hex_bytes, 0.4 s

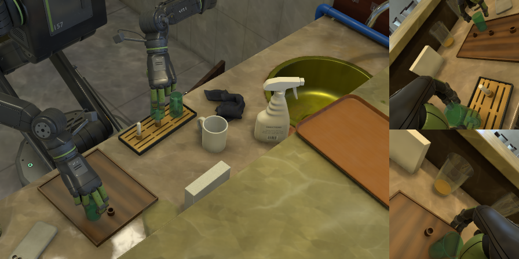R -230 1073 808, -1 100 1, 70 1 -72, 65, tips 15 6 125, 23 87 126, 7 86 126, -10 41 66, -21 39 60. L -82 1037 1140, 3 100 2, -18 -1 98, 32, tips 15 -22 124, 24 -70 125, 6 -70 125, -10 -43 56, -22 -42 51. Base. Camera 1153, 2 71 70, 100 -2 0

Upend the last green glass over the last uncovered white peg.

8018048748008008006D78028258007FF7C38007FF7B780080080080080080080080F7FD9E5800800800D15800800800800800800800800800800800800800800800800800800
